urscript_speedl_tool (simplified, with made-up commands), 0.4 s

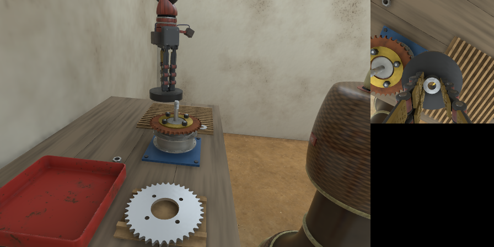R -56 169 717, 2 100 -1, -45 2 89, 28. Camera 356, 2 40 92, 100 -6 0

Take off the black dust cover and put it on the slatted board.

speedl(in_tool([-0.012, 0.182, 0.136, 0.00, 0.01, 1.37]), a=5)
rq_move(212)
